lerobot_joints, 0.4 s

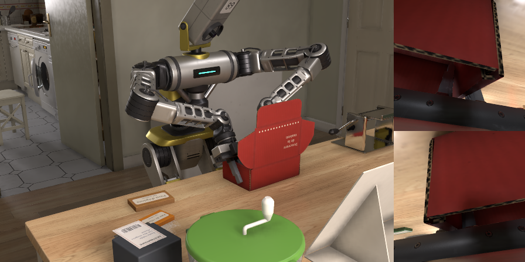R joints 85 32 -112 122 37 -76 103, 431 -90 798, 58 2 -82, -1 100 1, 9. L joints 101 31 -128 126 39 -67 115, 431 116 809, 59 -1 -81, -1 100 -2, 19. Torso joints 338. Base. Camera 1570 -970 1397, -81 51 -29, 54 84 -3
{"right_j1.pos": 85.3, "right_j2.pos": 32.4, "right_j3.pos": -111.6, "right_j4.pos": 122.2, "right_j5.pos": 36.9, "right_j6.pos": -76.4, "right_j7.pos": 102.8, "right_grip.pos": 8, "left_j1.pos": 101.4, "left_j2.pos": 30.9, "left_j3.pos": -128.0, "left_j4.pos": 125.6, "left_j5.pos": 39.2, "left_j6.pos": -66.9, "left_j7.pos": 114.6, "left_grip.pos": 17, "t1.pos": 337.9, "forward.pos": 0.0, "left.pos": 0.0, "turn_left.pos": 0.0}

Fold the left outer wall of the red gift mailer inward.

{"right_j1.pos": 83.7, "right_j2.pos": 32.0, "right_j3.pos": -112.9, "right_j4.pos": 121.4, "right_j5.pos": 34.0, "right_j6.pos": -76.1, "right_j7.pos": 104.0, "right_grip.pos": 0, "left_j1.pos": 102.1, "left_j2.pos": 30.8, "left_j3.pos": -128.0, "left_j4.pos": 125.3, "left_j5.pos": 40.5, "left_j6.pos": -67.5, "left_j7.pos": 113.6, "left_grip.pos": 8, "t1.pos": 337.1, "forward.pos": 0.0, "left.pos": -0.1, "turn_left.pos": 0.0}
